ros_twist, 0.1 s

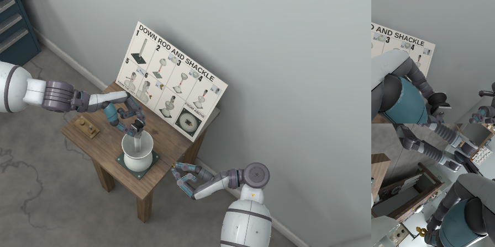R 671 -155 224, -2 100 -2, -94 -2 -34, 0, tips 22 48 153, 25 67 155, 9 56 78. L 687 25 297, -7 -85 -53, -100 6 4, 14, tips 21 -32 153, 23 -77 155, 9 -56 79. Base. Camera 316 -287 1368, 40 16 -90, 57 -82 11

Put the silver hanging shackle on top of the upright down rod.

right_twist: {linear: {x: 0.000, y: 0.000, z: 0.000}, angular: {x: 0.00, y: 0.00, z: 0.00}}
right_gripper: {position: 0.000}
right_thumb: {thumb_x: 0.000, thumb_y: 0.000, thumb_z: 0.000}
right_index: {index_x: 0.000, index_y: 0.000, index_z: 0.000}
right_middle: {middle_x: 0.000, middle_y: 0.000, middle_z: 0.000}
left_twist: {linear: {x: 0.001, y: -0.002, z: -0.023}, angular: {x: 0.00, y: 0.00, z: 0.00}}
left_gripper: {position: 0.000}
left_thumb: {thumb_x: 0.000, thumb_y: 0.000, thumb_z: 0.000}
left_index: {index_x: 0.000, index_y: 0.000, index_z: 0.000}
left_middle: {middle_x: 0.000, middle_y: 0.000, middle_z: 0.000}
cmd_vel: {linear: {x: 0.000, y: 0.000}, angular: {z: 0.00}}
